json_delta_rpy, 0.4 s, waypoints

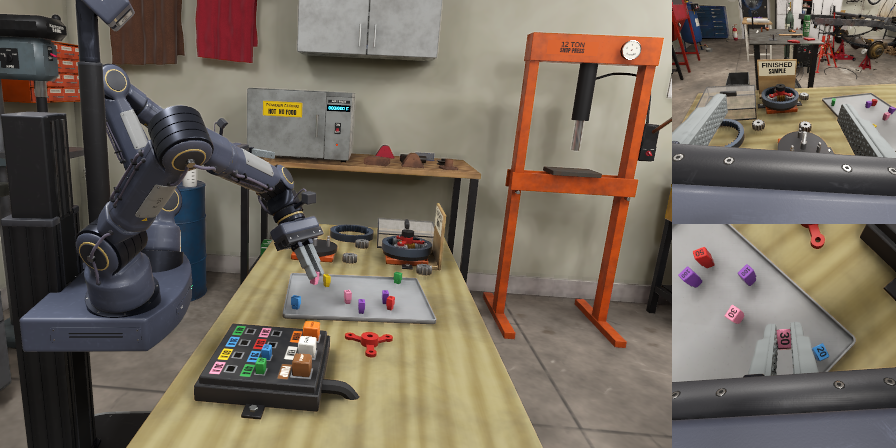R 492 -220 83, 42 -43 -80, -72 -69 0, 13. L 361 272 265, 94 -34 -7, -35 -94 -6, 110. Base. Camera 411 -1292 472, 11 96 -25, 99 -10 5

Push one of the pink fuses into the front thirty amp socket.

{"right": {"position": {"x": -65.0, "y": -145.0, "z": 4.3}, "rotation": {"roll": -0.3, "pitch": 0.2, "yaw": -23.6}, "grip": 0.00}, "left": {"position": {"x": -0.2, "y": -0.1, "z": 0.0}, "rotation": {"roll": 0.0, "pitch": 0.0, "yaw": 0.1}}}
